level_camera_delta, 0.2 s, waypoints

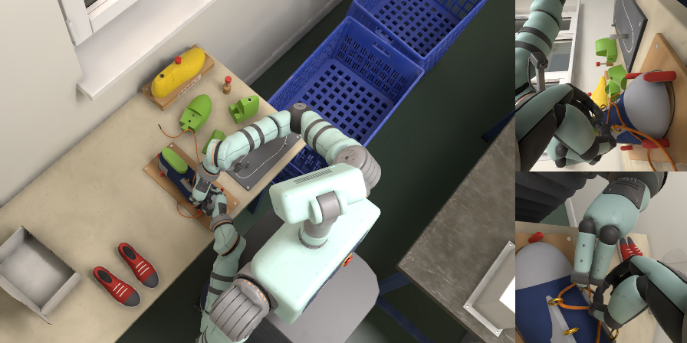R 4 1563 516, -26 95 19, -31 11 -94, 0, tips 14 33 91, 16 43 92, 6 37 53. L 34 1558 503, -64 64 43, -31 29 -90, 4, tips 15 -27 91, 15 -52 92, 5 -36 62. Base. Camera 2436, 12 93 36, 99 -12 0

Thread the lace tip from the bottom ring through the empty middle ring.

R497486502499502501500t503515490i504485489m500500500 L500487500498505501499t500499500i500500500m500500500 B500500500
